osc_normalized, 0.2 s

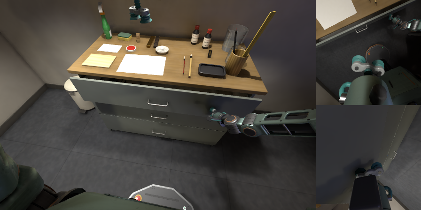R 639 -232 57, 73 27 -62, -58 -21 -78, 40. L 521 128 583, 2 -12 -99, -61 -79 8, 40. Camera 125 13 718, 62 10 -78, 17 -99 0

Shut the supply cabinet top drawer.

[0.170, 0.004, -0.004, 0.004, -0.013, -0.059, -1.00, 0.000, 0.000, 0.000, 0.000, 0.000, 0.000, -1.00]
